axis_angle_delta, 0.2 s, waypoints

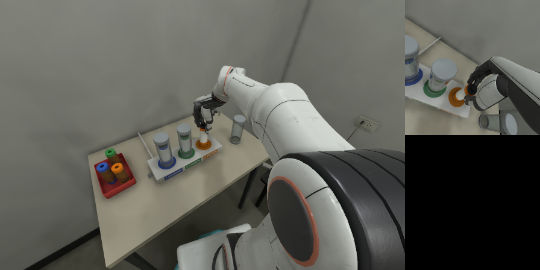R 561 -30 158, -1 0 -100, 97 23 -1, 36, tips 21 37 177, 34 95 178, 9 95 178, -15 60 80, -31 59 72. Camera 21 133 609, 72 -21 -67, -28 -96 0

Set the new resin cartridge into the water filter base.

position: 0.0 0.0 1.6; gripper: 5.2; thumb: 0.0 -0.8 -0.1; index: -0.1 0.8 -0.1; middle: 0.0 0.8 -0.1; ring: 0.0 -0.2 0.5; little: 0.1 -0.2 0.4
